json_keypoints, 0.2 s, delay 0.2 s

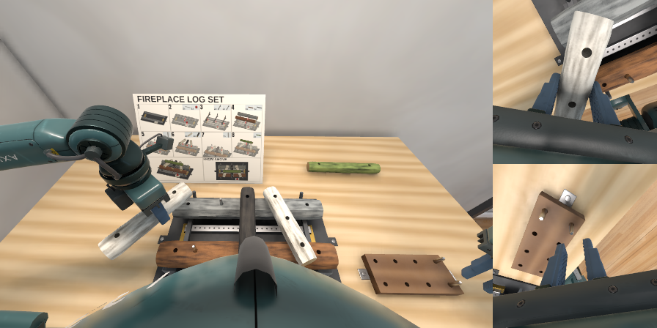R 218 -472 94, -13 13 -98, -70 -71 0, 24. L 308 205 167, 0 0 -100, -61 -79 0, 41. Base. Head 2 46. Camera 110 3 528, 69 2 -72, 3 -100 0
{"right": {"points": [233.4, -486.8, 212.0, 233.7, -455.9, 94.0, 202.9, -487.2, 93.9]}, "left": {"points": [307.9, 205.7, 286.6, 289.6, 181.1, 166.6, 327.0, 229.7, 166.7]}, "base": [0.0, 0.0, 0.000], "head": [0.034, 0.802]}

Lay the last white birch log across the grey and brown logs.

{"right": {"points": [233.3, -487.1, 211.9, 233.6, -456.1, 93.9, 202.8, -487.4, 93.7]}, "left": {"points": [324.7, 112.8, 292.3, 315.1, 87.2, 172.7, 333.9, 134.9, 172.0]}}
